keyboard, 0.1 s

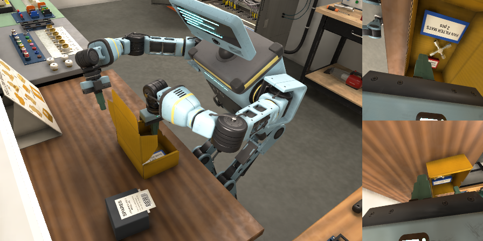R -291 749 985, 28 87 -40, 83 -2 55, 0. L -67 786 884, -4 100 6, -83 0 -56, 0. Base. Camera 1688, 3 63 77, 100 -5 0

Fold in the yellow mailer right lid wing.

R> d6 f2 s11 L> a1 w1
